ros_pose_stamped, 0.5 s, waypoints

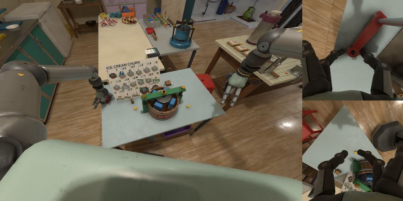R 578 -383 249, 0 -1 -100, -98 20 -1, 23, tips 0 -21 145, 23 102 129, 0 20 147, -23 101 131. L 544 456 19, -4 3 -100, 69 -72 -4, 40, tips 0 29 145, 23 -101 131, 0 -28 146, -23 -103 129. Base. Camera 126 11 735, 55 8 -83, 14 -99 0
right_pose: {position: {x: 0.5785, y: -0.3830, z: 0.2492}, orientation: {x: 0.634, y: -0.773, z: 0.003, w: 0.000}}
right_gripper: {position: 0.0234}
right_thumb: {thumb_x: 0.0000, thumb_y: -0.0213, thumb_z: 0.1449}
right_index: {index_x: 0.0230, index_y: 0.1022, index_z: 0.1289}
right_middle: {middle_x: 0.0000, middle_y: 0.0198, middle_z: 0.1465}
right_ring: {ring_x: -0.0230, ring_y: 0.1010, ring_z: 0.1307}
left_pose: {position: {x: 0.5443, y: 0.4556, z: 0.0193}, orientation: {x: -0.928, y: -0.372, z: 0.012, w: 0.019}}
left_gripper: {position: 0.0398}
left_thumb: {thumb_x: 0.0000, thumb_y: 0.0295, thumb_z: 0.1450}
left_index: {index_x: 0.0230, index_y: -0.1007, index_z: 0.1310}
left_middle: {middle_x: 0.0000, middle_y: -0.0280, middle_z: 0.1465}
left_ring: {ring_x: -0.0230, ring_y: -0.1027, ring_z: 0.1291}
base: {forward: 0.0000, left: 0.0000, turn_left: 0.000}

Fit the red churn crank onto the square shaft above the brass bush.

right_pose: {position: {x: 0.5786, y: -0.3829, z: 0.2491}, orientation: {x: 0.634, y: -0.774, z: 0.003, w: 0.000}}
right_gripper: {position: 0.0241}
right_thumb: {thumb_x: 0.0000, thumb_y: -0.0218, thumb_z: 0.1449}
right_index: {index_x: 0.0230, index_y: 0.1023, index_z: 0.1288}
right_middle: {middle_x: 0.0000, middle_y: 0.0201, middle_z: 0.1466}
right_ring: {ring_x: -0.0230, ring_y: 0.1035, ring_z: 0.1283}
left_pose: {position: {x: 0.5454, y: 0.4558, z: 0.0183}, orientation: {x: -0.928, y: -0.372, z: 0.012, w: 0.019}}
left_gripper: {position: 0.0134}
left_thumb: {thumb_x: 0.0000, thumb_y: 0.0183, thumb_z: 0.1440}
left_index: {index_x: 0.0230, index_y: -0.1017, index_z: 0.1299}
left_middle: {middle_x: 0.0000, middle_y: -0.0154, middle_z: 0.1447}
left_ring: {ring_x: -0.0230, ring_y: -0.1031, ring_z: 0.1291}
base: {forward: 0.0003, left: 0.0000, turn_left: 0.000}
